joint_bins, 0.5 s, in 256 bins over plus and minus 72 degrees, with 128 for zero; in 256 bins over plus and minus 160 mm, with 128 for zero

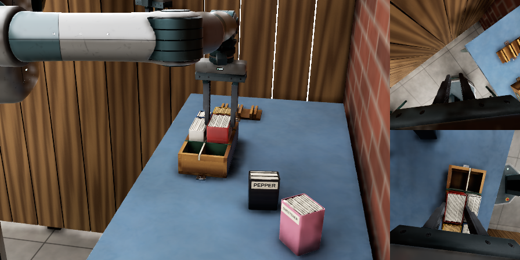R joints 93 20 -98 93 -88 83 -1, 616 -45 103, 0 0 -100, -96 28 0, 58. L joints -17 128 3 121 115 -58 77, 449 451 208, 0 0 -100, 72 -69 0, 26. Torso joints 723. Base. Camera 444 -1302 627, 8 91 -40, 100 -8 0

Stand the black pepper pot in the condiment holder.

129 128 129 128 129 129 128 145 128 128 128 128 128 128 128 52 128 128 128 128
